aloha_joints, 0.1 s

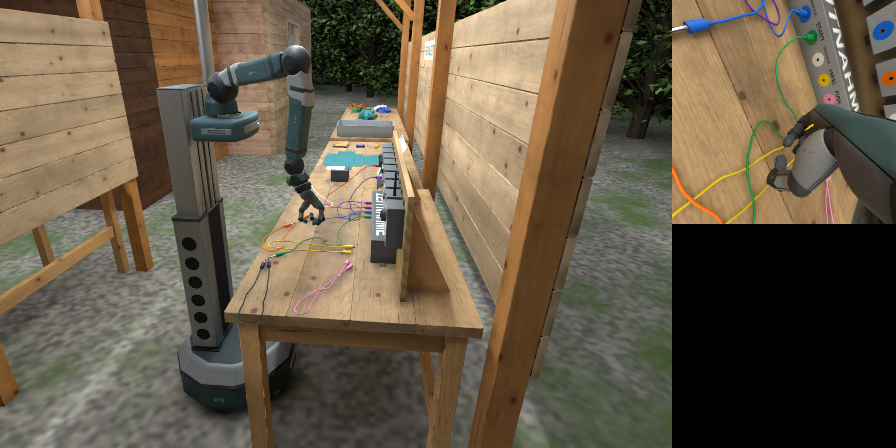R joints 22 68 122 -35 -44, 400 -148 909, -21 -37 -91, 92 23 -31, 7, tips 17 31 105, 18 63 106, 7 43 73. Torso joints 915. Base. Camera 622 -1512 1509, -8 92 -39, 100 9 1
[0.377, 1.180, 2.133, -0.602, -0.772, 0.08, 0.017, 0.031, 0.105, 0.018, 0.063, 0.106, 0.007, 0.043, 0.073, 0.915, 0.000, 0.000, 0.000]

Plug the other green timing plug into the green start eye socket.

[0.406, 1.172, 2.037, -0.302, -1.138, 0.12, 0.017, 0.028, 0.106, 0.018, 0.065, 0.107, 0.007, 0.043, 0.074, 0.915, 0.000, 0.000, 0.000]
